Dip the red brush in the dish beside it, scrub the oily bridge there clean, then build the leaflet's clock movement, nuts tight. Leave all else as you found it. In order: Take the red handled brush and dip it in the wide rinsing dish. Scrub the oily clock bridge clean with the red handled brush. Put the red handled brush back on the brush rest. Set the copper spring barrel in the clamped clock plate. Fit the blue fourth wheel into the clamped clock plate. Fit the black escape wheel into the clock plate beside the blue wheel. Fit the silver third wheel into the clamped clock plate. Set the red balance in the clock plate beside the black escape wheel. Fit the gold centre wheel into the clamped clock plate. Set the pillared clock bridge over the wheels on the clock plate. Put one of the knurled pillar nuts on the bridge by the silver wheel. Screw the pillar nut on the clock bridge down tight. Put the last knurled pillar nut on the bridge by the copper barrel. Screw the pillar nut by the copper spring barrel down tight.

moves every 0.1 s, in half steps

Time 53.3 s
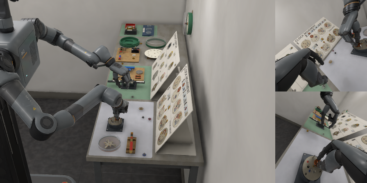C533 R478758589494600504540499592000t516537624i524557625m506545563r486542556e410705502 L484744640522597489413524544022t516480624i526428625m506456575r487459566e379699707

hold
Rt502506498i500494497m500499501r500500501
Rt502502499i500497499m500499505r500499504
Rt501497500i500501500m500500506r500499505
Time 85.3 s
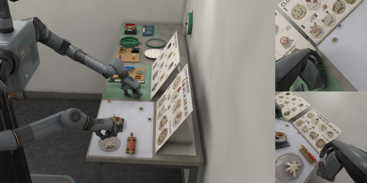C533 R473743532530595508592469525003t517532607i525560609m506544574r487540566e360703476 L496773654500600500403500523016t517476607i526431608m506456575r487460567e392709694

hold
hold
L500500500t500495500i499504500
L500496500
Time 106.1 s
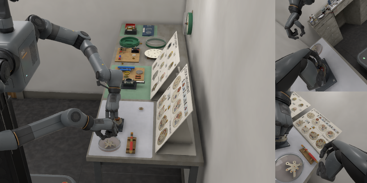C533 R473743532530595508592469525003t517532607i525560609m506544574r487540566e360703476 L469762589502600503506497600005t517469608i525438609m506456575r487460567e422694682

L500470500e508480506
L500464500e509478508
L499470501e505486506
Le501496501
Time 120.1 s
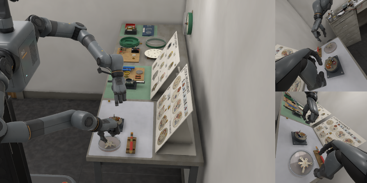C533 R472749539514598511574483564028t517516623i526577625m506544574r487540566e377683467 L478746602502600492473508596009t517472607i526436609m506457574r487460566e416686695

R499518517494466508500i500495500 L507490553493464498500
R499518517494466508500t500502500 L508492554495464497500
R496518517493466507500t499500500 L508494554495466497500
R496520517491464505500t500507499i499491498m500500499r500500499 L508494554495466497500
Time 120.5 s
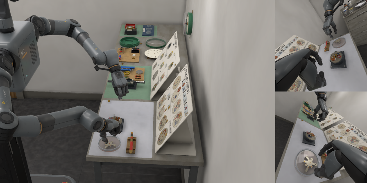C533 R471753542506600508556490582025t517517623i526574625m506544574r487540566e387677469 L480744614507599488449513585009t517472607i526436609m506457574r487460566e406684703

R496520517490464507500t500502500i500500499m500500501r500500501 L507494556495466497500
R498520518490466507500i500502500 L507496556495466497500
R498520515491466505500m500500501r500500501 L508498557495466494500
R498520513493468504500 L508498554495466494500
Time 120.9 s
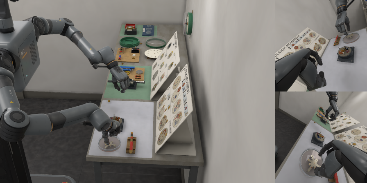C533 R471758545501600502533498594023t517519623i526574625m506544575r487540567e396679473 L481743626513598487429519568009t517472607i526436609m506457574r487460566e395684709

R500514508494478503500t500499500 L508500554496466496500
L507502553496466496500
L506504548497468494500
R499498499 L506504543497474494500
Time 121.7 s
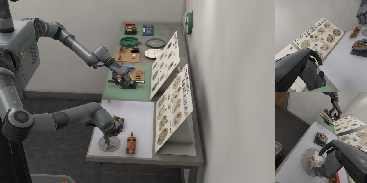C533 R471759546500600500527500596024t517518623i526574625m506544575r487540567e398681475 L484744640522597489414524544009t517472607i526436609m506457574r487460566e382691710

hold
hold
R499516501
R501530501
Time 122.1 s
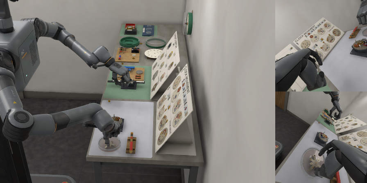C533 R470761546500600500527500596024t517518623i526574625m506544575r487540567e398681475 L483744640522597489414524544009t517472607i526436609m506457574r487460566e382691710

R500534500
R500528500
hold
R500504500
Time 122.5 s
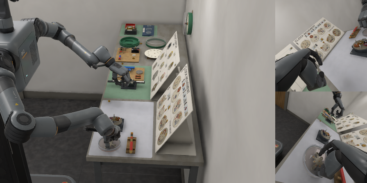C533 R471766546500600500527500596024t517518623i526574625m506544575r487540567e399684476 L484744640522597489414524544009t517472607i526436609m506457574r487460566e382691710

hold
hold
hold
Rt500505500i500495500
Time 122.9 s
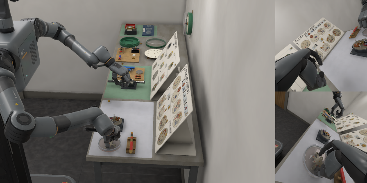C533 R471766546500600500527500596024t517518623i526574625m506544575r487540567e399684476 L484744640522597489414524544009t517472607i526436609m506457574r487460566e382691710

hold
Ri500495500
Rt500504500i500495500
Ri500495500
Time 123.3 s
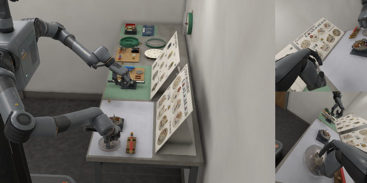C533 R471766546500600500527500596017t517523624i525569625m506544575r487540567e399684476 L484744640522597489414524544009t517472607i526436609m506457574r487460566e382691710

Rt500499500i500499500
Rt501503500i500496499m500500499r500500499
Rt501508499i499492498m500500497r500500497
Rt501509498
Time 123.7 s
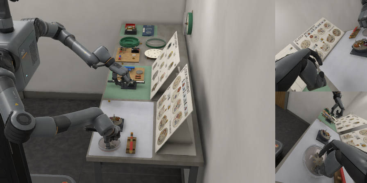C533 R471766546500600500527500596015t517523624i525567625m506544573r487541565e399684476 L484744640522597489414524544009t517472607i526436609m506457574r487460566e382691710

R499498501t501509498i500492498m500500497r500500497
Rt501509498i499492498m500500497r500500497
R500498500m500500497r500500497
R500494500m500500497r500500497
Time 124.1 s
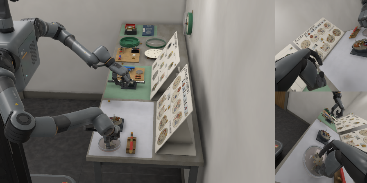C533 R471765546500600500527500596014t516524623i525567625m506544570r487541562e399684476 L484744640522597489414524544009t517472607i526436609m506457574r487460566e382691710

R500484503
R501476510500502497500t502508499m500500497r500500497
R504468529502506490500
R504462550505508485500i499491498m500500497r500501497
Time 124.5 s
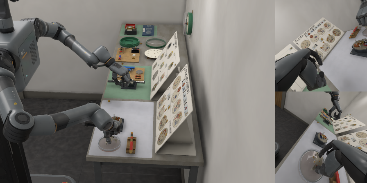C533 R471760551505600501529498596015t516524623i525567625m506544567r487541559e398683475 L484744640522597489414524544009t517472607i526436609m506457574r487460566e382691710

R503464567507510481500
R504466580507512478500m500501498
R508468590505512488500m500501498r500501499
R511470593503512500500
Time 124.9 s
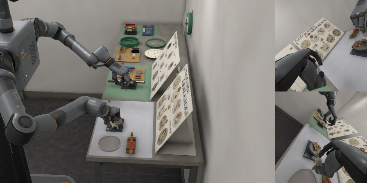C533 R473752569515599504537491592015t516524624i525567625m506545564r487542557e399688478 L483744640522597489414524544009t517472607i526436609m506457574r487460566e382691710

R515476589499512514500
R515482580494510524500
R512488564495508521500
R507494547496508514500
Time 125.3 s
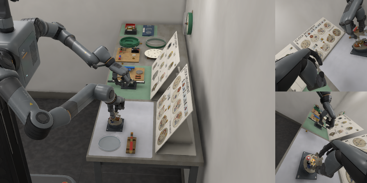C533 R475749585501600500544499590015t516524624i525567625m506545563r486542556e410693490 L484744640522597489414524544009t517472607i526436609m506457574r487460566e382691710

R501498526
L499498499
hold
hold
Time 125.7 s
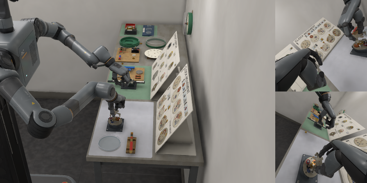C533 R475749586500600500546500589015t516524624i525567625m506545563r486542556e413694493 L484744640522597489414524544009t517472607i526436609m506457574r487460566e382691710

hold
hold
R499512499501504501500
R497524494
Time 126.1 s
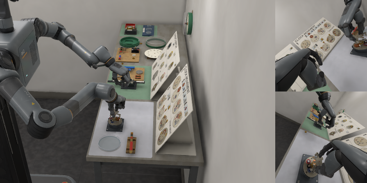C533 R475751586499600500547500588015t516524624i525567625m506545563r486542556e412694493 L484744640522597489414524544009t517472607i526436609m506457574r487460566e382691710

R497520494503502500500
R500506497501502499500
hold
hold
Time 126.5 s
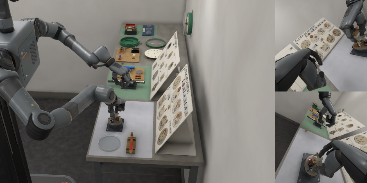C533 R475752586500600501548499588015t516524624i525567625m506545563r486542556e411695493 L484744640522597489414524544009t517472607i526436609m506457574r487460566e382691710

hold
hold
hold
R500498503
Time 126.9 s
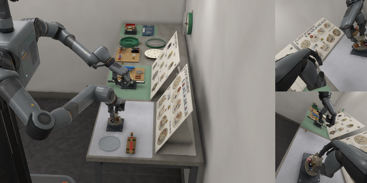C533 R475752586500600501548499588015t516524624i525567625m506545563r486542556e411695493 L484744640522597489414524544009t517472607i526436609m506457574r487460566e382691710

R498498504
hold
hold
hold
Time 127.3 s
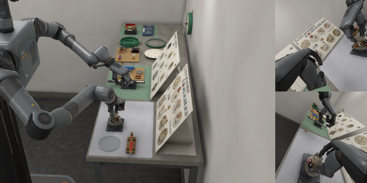C533 R475752586500600501548499588015t516524624i525567625m506545563r486542556e411696493 L484744640522597489414524544009t517472607i526436609m506457574r487460566e382691710

hold
hold
hold
hold
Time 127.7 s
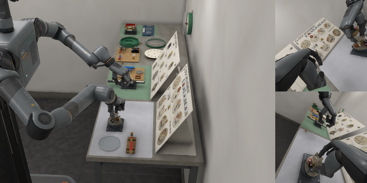C533 R475752586500600501548499588015t516524624i525567625m506545563r486542556e411696493 L484744640522597489414524544009t517472607i526436609m506457574r487460566e382691710

R500502500499498501500
R501506499
R500506500t503509498r500501500
R499506499
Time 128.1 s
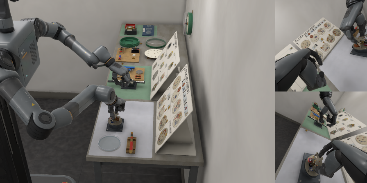C533 R475753586499600500547500588015t517524624i525567625m506545563r486543556e411696493 L484744640522597489414524544009t517472607i526436609m506457574r487460566e382691710

hold
hold
R500500500
hold
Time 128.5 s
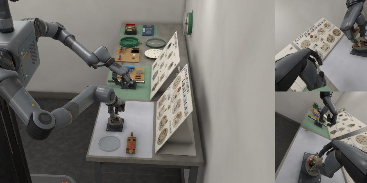C533 R475754586499600500547500588015t517524623i525567625m506545563r486543556e411696493 L484744640522597489414524544009t517472607i526436609m506457574r487460566e382691710

hold
R500502500
R500504500501502499500
R499508501
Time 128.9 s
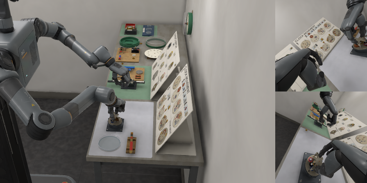C533 R475755586500600501548499588015t517524623i525567625m506545563r486543556e411696493 L484744640522597489414524544009t517472607i526436609m506457574r487460566e382691710

R500508500
R500504500
hold
hold
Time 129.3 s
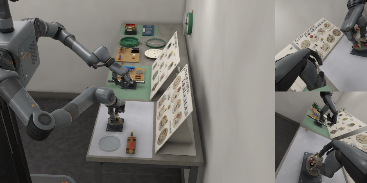C533 R475755586500600501548499588015t517524623i525566625m506545563r486543556e411697493 L484744640522597489414524544009t517472607i526436609m506457574r487460566e382691710

hold
hold
R500502500
R500506500
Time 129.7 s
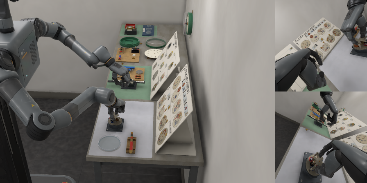C533 R475756586500600501548499588015t517524623i525566625m506545563r486543556e411697493 L484744640522597489414524544009t517472607i526436609m506457574r487460566e382691710

R499508501
R500506503t501509498
hold
hold
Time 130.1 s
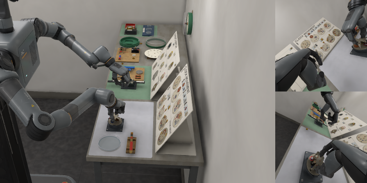C533 R475757586500600501548499588013t517525623i525563624m506545563r486543556e411697494 L484744640522597489414524544009t517472607i526436609m506457574r487460566e382691710

hold
R500500503500498500500
hold
hold
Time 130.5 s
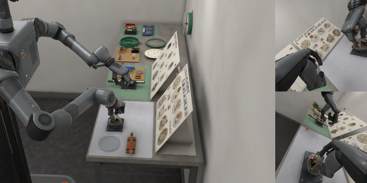C533 R475757586500600500547500588013t517525623i525563624m506545563r486543556e411697494 L484744640522597489414524544009t517472607i526436609m506457574r487460566e382691710

R500500503t501506499i500497499
Rt500502500i500499500
Rt500499500i500501500
Rt500499500i500501500
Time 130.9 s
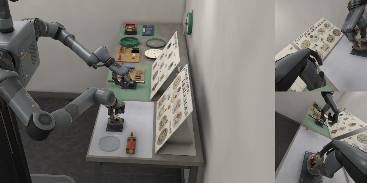C533 R475757586500600501547500588015t516523623i525564625m506545563r486543556e411697494 L484744640522597489414524544009t517472607i526436609m506457574r487460566e382691710

Rt500499500i500502500
R500500500t500498500i500503500
Rt500496500i500504500
Rt501496500
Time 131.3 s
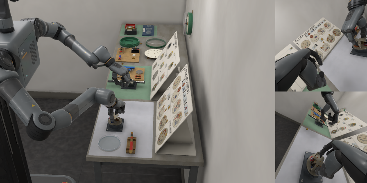C533 R475757586500600501547499588020t516520623i525568624m506545563r486543556e411697494 L484744640522597489414524544009t517472607i526436609m506457574r487460566e382691710

hold
Rt500499500i500501500
Rt500501500
Rt500501500
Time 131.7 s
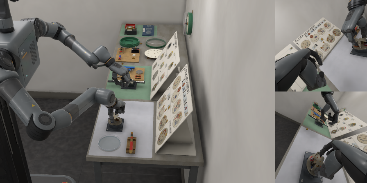C533 R475757586500600501547499588022t517518623i526569624m506545563r486543556e411697494 L484744640522597489414524544009t517472607i526436609m506457574r487460566e382691710

hold
hold
R500500500501500499500
R497496497512500492500e484500482
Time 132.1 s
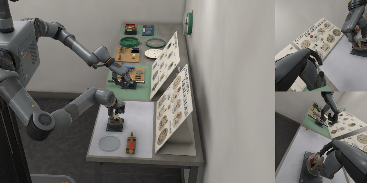C533 R475757586501600502547498588022t517519623i526569624m506545563r486543556e411697494 L484744640522597489414524544009t517472607i526436609m506457574r487460566e382691710

R495490494521502487500
R495492494516502491500
R499498499507500496500i500501500m500500501
R501500501
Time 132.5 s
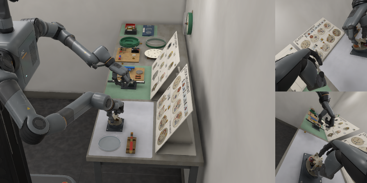C533 R475756586507599512547487587022t516519623i526570625m506545564r486543556e406698490 L484744640522597489414524544009t517472607i526436609m506457574r487460566e382691710

hold
Ri500501500m500500501r500499502
Rt500501500i500502500m500499505r500499505
Rm500500506r500499505
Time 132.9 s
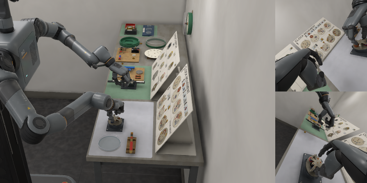C533 R475756586506599512547487587022t517519623i526571625m506544567r487542560e406698490 L484744640522597489414524544009t517472607i526436609m506457574r487460566e382691710

Rm500500506r500499505
R500498500i500501500m500500505r500499505
R500488500496500501500m500499504r500499504
R500476500491500505500r500499503
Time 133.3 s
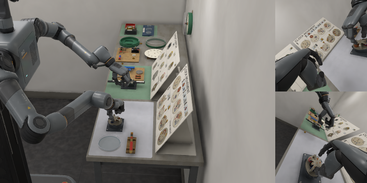C533 R475754586506599510547489587022t517520623i526572625m506544574r487541565e407697490 L484744640522597489414524544009t517472607i526436609m506457574r487460566e382691710

R500474503485500508500m500500502
R501478504482500510500
R500488503488500508500
hold
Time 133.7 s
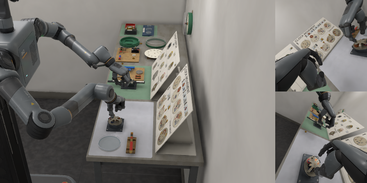C533 R475750586500600500548500588022t517520623i526572625m506544575r487540566e412694492 L484744640522597489414524544009t517472607i526436609m506457574r487460566e382691710

hold
hold
Ri500502501
Rt500493501i501510502
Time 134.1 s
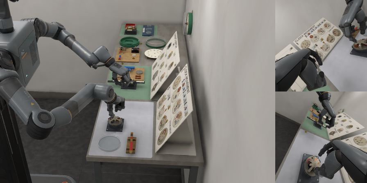C533 R475750586500600500548500588023t517519623i526574625m506544575r487540566e412694492 L484744640522597489414524544009t517472607i526436609m506457574r487460566e382691710

Rt500481502i502521502
Rt500473500i502524500
Rt500475497i502522497
hold
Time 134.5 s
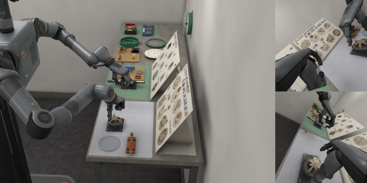C533 R475750586500600500548500588065t516492623i529602625m506544575r487540566e412694492 L484744640522597489414524544009t517472607i526436609m506457574r487460566e382691710

hold
hold
hold
R494498524503500495500t500505502i499495501 L498486518500498500500
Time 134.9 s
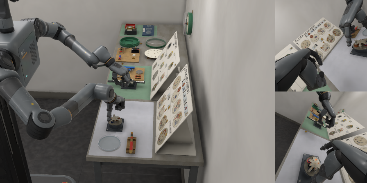C533 R475750586501600500548499588070t516487622i529604624m506544575r487540566e412694492 L484743640522597489414524544009t517472607i526436609m506457574r487460566e382691710

R486498547508500488500t501510502i499489501 L492474539499498499500
R478502563512500481500t500512501i499490500 L487472563497498497500
R476508570517500477500t500511501i499492499 L484476581497496494500
R473512578518500476500i499493493 L484482593497496494500
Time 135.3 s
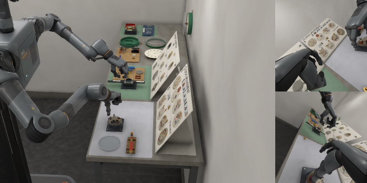C533 R471751601515598511546483587049t517501626i528590625m506544575r487540566e408702496 L481738655525596488414528542009t517472607i526436609m506457574r487460566e375680716

R474516582517500477500i499489487 L482488594497496494500
R475520586508500488500t500502496i499489485 L485494594497496494500
R477522591499500501500t500506492i499490490 L486502596497496494500
R481522590489500515500t500510486i499490496 L485508597497496494500
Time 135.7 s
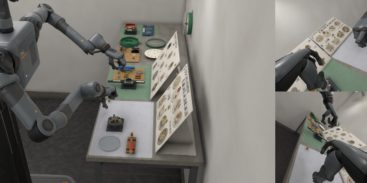C533 R465756620519597514545478586035t517508620i527575610m506544575r487540566e405714510 L477737676530595487414533539009t517472607i526436609m506457574r487460566e366667719

R484522584483500523500t500510486i499490499 L483512595497496494500
R484526578482500524500t500509490i499494499 L485518591497496494500
R485530573483500523500t500510496i499495500 L487524581497496494500
R487532555489498515500t500510499 L488526562
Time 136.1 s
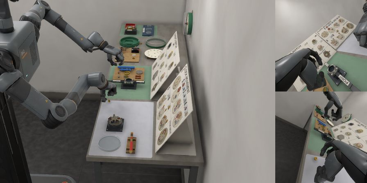C533 R462762636502600501547498588018t517520608i526567609m506544575r487540566e414713530 L474741695534593486414537536009t517472607i526436609m506457574r487460566e361661719

R491530532495498507500t501502499i500498499 L492524539499498499500
R496518514498500504500t501507498i499491496m500500498r500500498 L498514518
Rt500501500i500501500m500499500r500500501
Rt499502500i500502501m500500501r500500501
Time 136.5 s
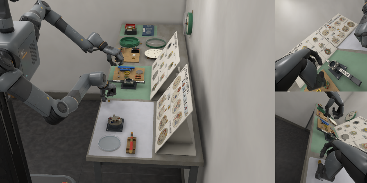C533 R461765639499600500547501588011t518526607i525563608m506543574r487540566e414712536 L473743699535593485414538535009t517472607i526436609m506457574r487460566e362662719

Rt500501500i500501501m500500501r500500501
Rt500501501i500501501
hold
hold
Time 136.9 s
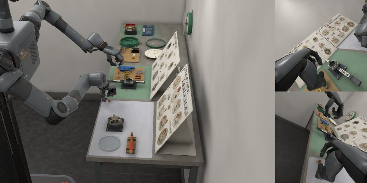C533 R461765639500600500547500588011t517526608i526565609m506544575r487540567e414712535 L473743699535593485414538535009t517472607i526436609m506457574r487460566e362662719

R510512502i500501500
R519522507501500499500
R515526505
R505524503
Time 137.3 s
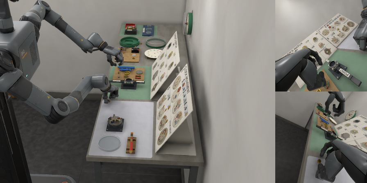C533 R464770640500600500547500588011t517527608i526565609m506544575r487540567e414712538 L473743699535593486414537535009t517472607i526436609m506457574r487460566e362662719

R500520500
R500514500
hold
Rt500501500
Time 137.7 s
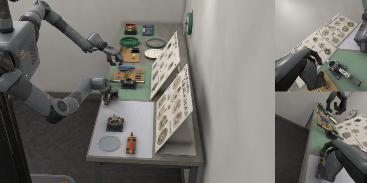C533 R464772640500600500547500588011t517527608i526565609m506544575r487540567e414713539 L473743698535593486414538535009t517472607i526436609m506457574r487460566e362662719

R500504500
hold
hold
Rt500505500i500495500
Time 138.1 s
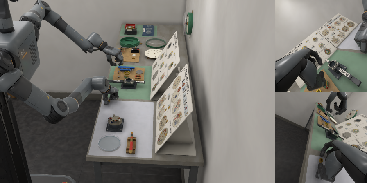C533 R464772640500600500547500588011t517527607i526565609m506544575r487540567e414713539 L473743698535593486414538535009t517472607i526436609m506457574r487460566e362662719

R501502499
Ri500495500
Ri500495500
Ri500495500
